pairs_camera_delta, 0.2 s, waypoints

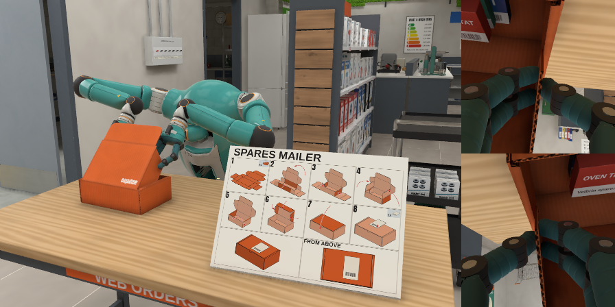R -442 14 1520, -32 84 -44, 86 6 -51, 0, tips 0 -7 145, 12 7 146, -12 7 146. L -237 38 1410, -35 84 -42, 89 15 -44, 0, tips 0 8 144, 12 -5 146, -12 -7 146. Base. Camera 501, -1 -97 -24

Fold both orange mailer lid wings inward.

R: position x=+4 y=+13 z=+8 rotation rx=-6.0 ry=-0.9 rz=+3.8 grip=+1 thumb thumb_x=+0 thumb_y=+27 thumb_z=-17 index index_x=+0 index_y=-20 index_z=-11 middle middle_x=+0 middle_y=-24 middle_z=-14 | L: position x=+4 y=+16 z=+8 rotation rx=-6.5 ry=-0.6 rz=+2.7 thumb thumb_x=+0 thumb_y=-26 thumb_z=-17 index index_x=+0 index_y=+21 index_z=-12 middle middle_x=+0 middle_y=+22 middle_z=-12 | base forward=+0 left=+0 turn_left=+0.0
